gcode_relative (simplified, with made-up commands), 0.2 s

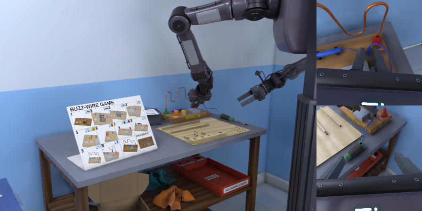R 447 186 88, 1 84 -54, 100 -1 0, 110. L 474 431 58, 67 23 -71, 32 -95 0, 19. Base. Camera -1231 495 459, 97 8 -23, 8 -100 0

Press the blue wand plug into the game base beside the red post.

T1 G91 G1 X-0.3 Y-0.2 Z0.2
T2 G91 G1 X-2.7 Y-1.7 Z5.1
